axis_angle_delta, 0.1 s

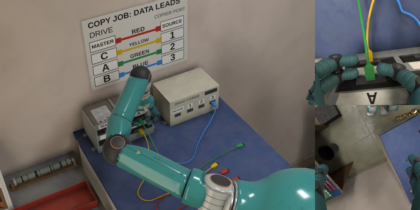R 334 -163 324, 0 0 -100, 0 100 0, 126, tips 0 -75 146, 12 74 147, -12 74 147. L 532 444 83, 8 2 -100, -25 97 0, 25, tips 0 22 129, 12 -21 130, -12 -20 131. Base. Camera -852 406 1290, 78 -1 -63, -4 -100 -4

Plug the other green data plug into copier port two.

left position: -0.6 -0.3 1.4; gripper: 2.5; thumb: 0.0 0.0 0.0; index: 0.0 0.0 0.0; middle: 0.0 0.0 0.0
